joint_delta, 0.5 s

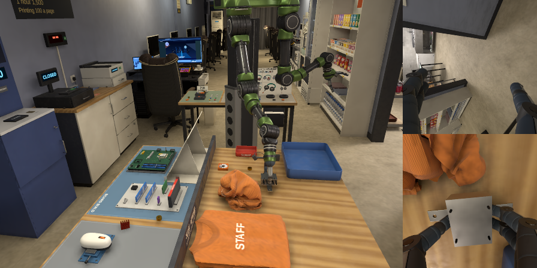R joints 23 20 53 -21 -36 -148, 573 -458 868, 0 0 -100, -73 68 0, 51, tips 0 -33 144, 12 35 146, -12 35 146. L joints 66 -6 123 0 -106 -1, 265 634 1123, 32 71 -62, -26 -56 -78, 126, tips 0 75 145, 12 -74 147, -12 -74 147. Torso joints 828. Base. Camera 1350 -1370 1624, -76 51 -39, 57 82 -5

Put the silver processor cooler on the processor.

R486444797559265417485t500543479i500460486m500460486 B500500500
